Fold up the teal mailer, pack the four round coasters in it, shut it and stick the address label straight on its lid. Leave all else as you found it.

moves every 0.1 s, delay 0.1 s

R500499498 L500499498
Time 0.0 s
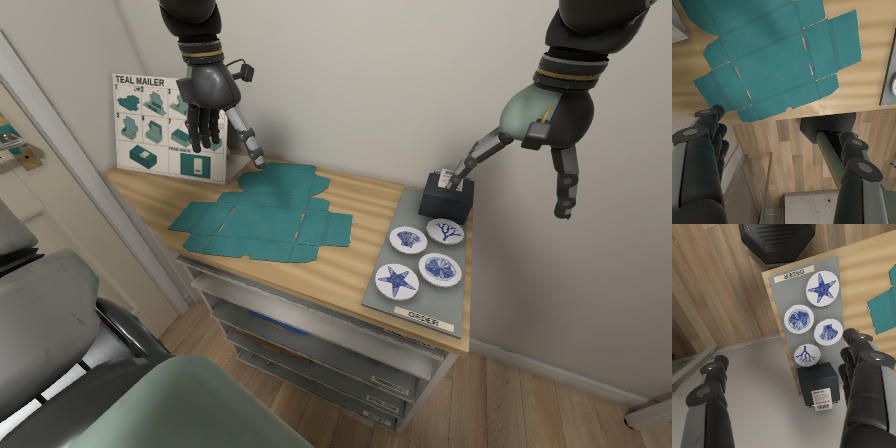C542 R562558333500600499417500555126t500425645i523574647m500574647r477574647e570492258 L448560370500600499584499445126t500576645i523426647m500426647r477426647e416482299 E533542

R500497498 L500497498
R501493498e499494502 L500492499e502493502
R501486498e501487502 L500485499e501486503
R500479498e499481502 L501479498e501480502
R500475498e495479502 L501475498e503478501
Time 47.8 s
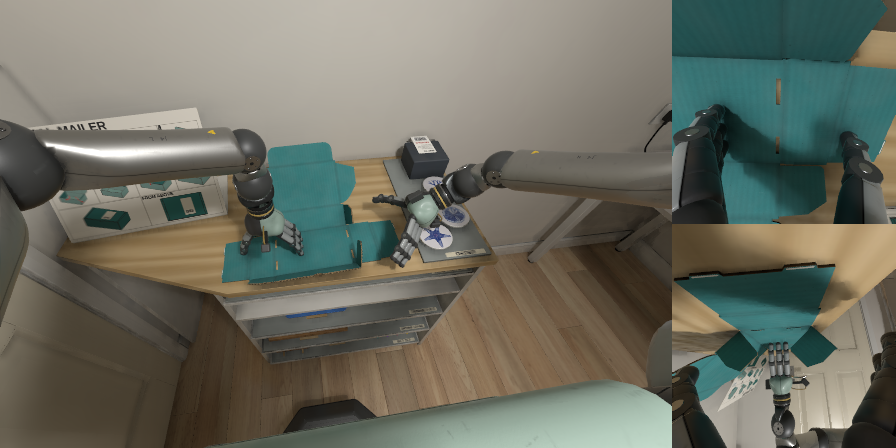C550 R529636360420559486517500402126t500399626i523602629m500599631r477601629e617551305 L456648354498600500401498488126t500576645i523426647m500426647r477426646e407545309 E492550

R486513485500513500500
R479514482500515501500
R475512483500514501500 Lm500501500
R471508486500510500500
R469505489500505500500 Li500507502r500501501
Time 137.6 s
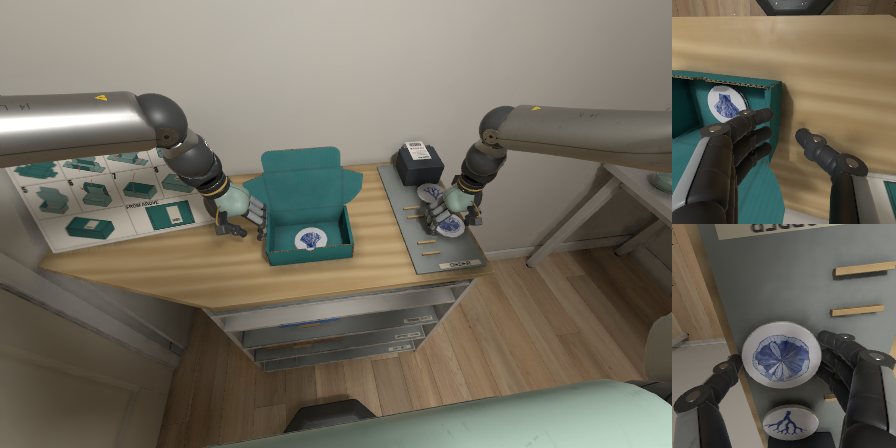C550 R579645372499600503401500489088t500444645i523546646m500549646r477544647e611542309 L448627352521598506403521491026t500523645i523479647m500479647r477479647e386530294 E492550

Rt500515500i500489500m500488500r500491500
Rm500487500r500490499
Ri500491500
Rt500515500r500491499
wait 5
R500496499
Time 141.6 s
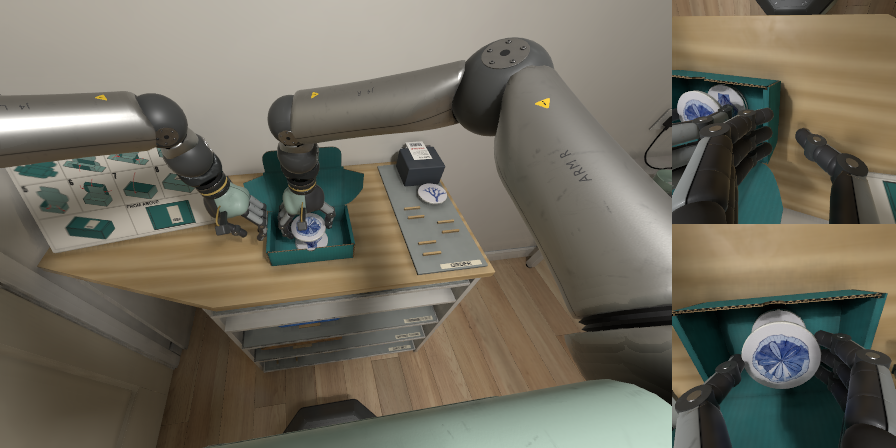C550 R482634360500600506401500489085t500446645i523542647m500548647r477542646e546534328 L448627352521598506403521491026t500523645i523479647m500479647r477479647e387530294 E492550

R502527499499500500500
R501518499
R501508499
R501502499
hold
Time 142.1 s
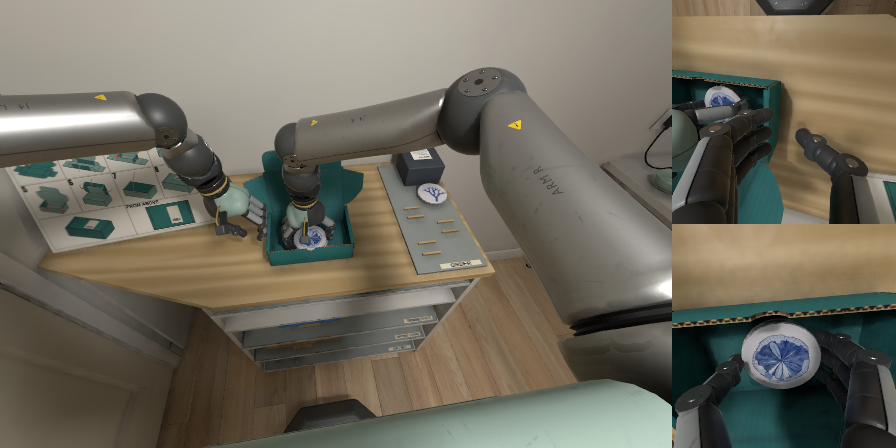C550 R482645361500600505401500489085t500446645i523542647m500548647r477542646e544542329 L448627352521598506403521491026t500523645i523479647m500479647r477479647e387530294 E492550

hold
R501499499
hold
R502499499
hold
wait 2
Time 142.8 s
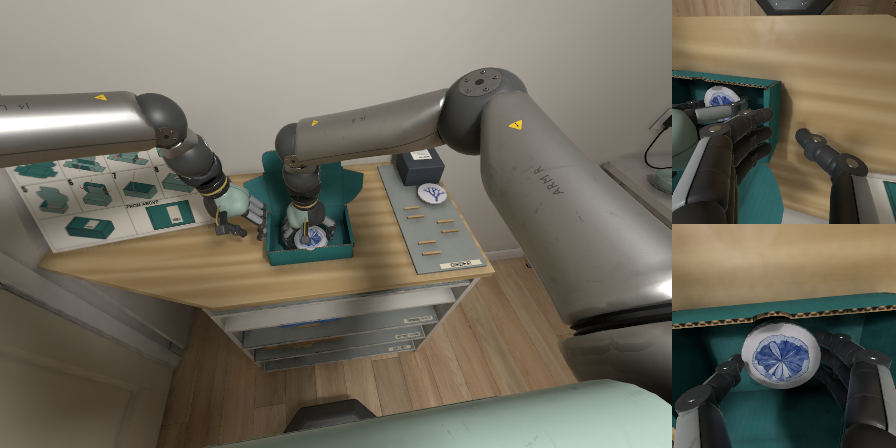C550 R482645361500600505401500489085t500446645i523542647m500548647r477542646e544542329 L448627352521598506403521491026t500523645i523479647m500479647r477479647e387530294 E492550

Rt500508501i500497500m500494500r500496500
Rt500499500i500500501m500500501r500500501
Ri500501500m500501500r500501500
hold
Rt500499500i500501500m500501500r500501500
Ri500501500m500501500r500501500
Rt500495500i500506500m500505500r500506500
Rt500494500i500512500m500508500r500512500
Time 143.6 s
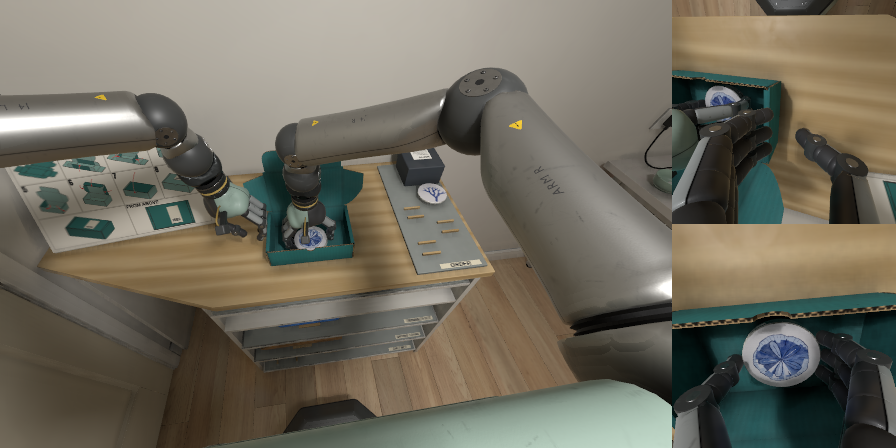C550 R482645361500600505401500489089t500443645i523544647m500550647r477544647e544542329 L448627352521598506403521491026t500523645i523479647m500479647r477479647e387530294 E492550

Rt500492500i500514500m500510500r500514500
Rt500492500i500513500m500510500r500513500
Rt500495500m500506500
Rt500499500i500504499m500502499
Rt500502500
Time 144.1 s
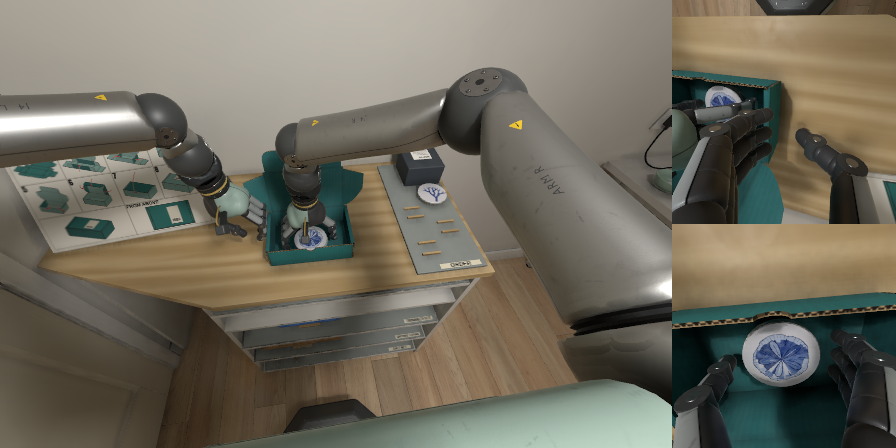C550 R482645361500600505401500489111t500434645i523561647m500562647r477561647e544542329 L448627352521598506403521491026t500523645i523479647m500479647r477479647e387530294 E492550

hold
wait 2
R502487497501500500500
R503464493502500500500
R509449487502500501500
R520451481502500501500
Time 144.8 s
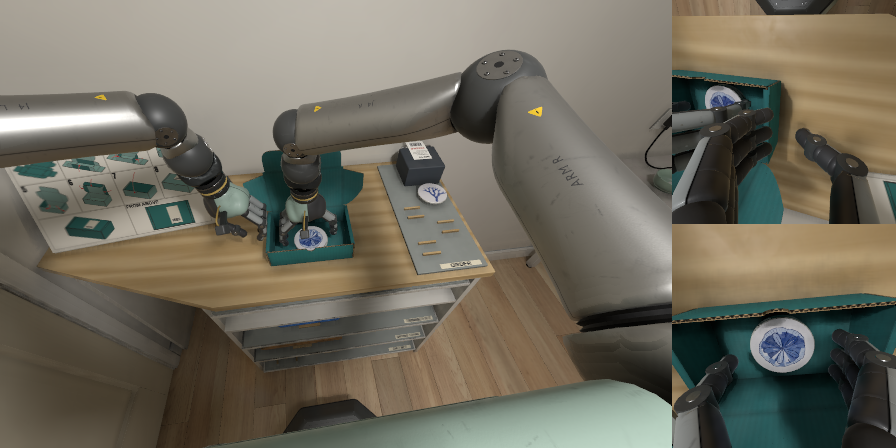C550 R483635359499600507401500489108t500436645i523562646m500562646r477561647e546537328 L448627352521598506403521491026t500523645i523479647m500479647r477479647e387530294 E492550

R533462480e537474495
R547478484e545482494
R555492491e550493493
R557502498e549501492
R559504506e547504490
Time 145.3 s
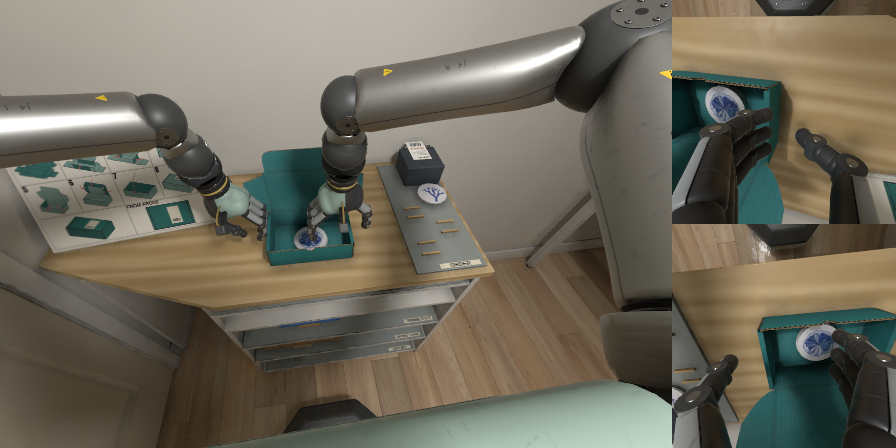C550 R505621352499600509401500489108t500436645i523562646m500562646r477561647e570525325 L448627352521598506403521491026t500523645i523479647m500479647r477479647e387530295 E492550

R560501515499500499500e545502487
R561500522
R560501526499500499500
R560502529498500499500
R559503532e519504491
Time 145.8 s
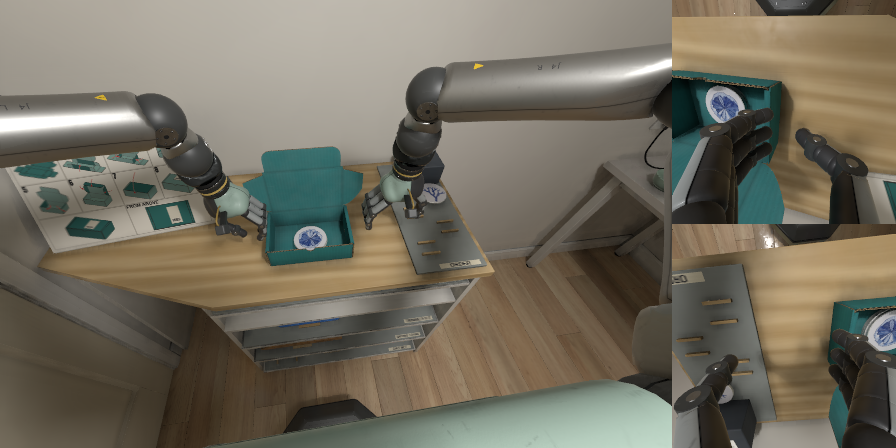C550 R538623362499600507401500489108t500436645i523562646m500562646r477561647e594528317 L448627352521598506403521491026t500523645i523479647m500479647r477479647e386530294 E492550

R556505536499500499500e509504496
R552507540e500506502
R547510543499501499500
R542511548
R533513547500500499500
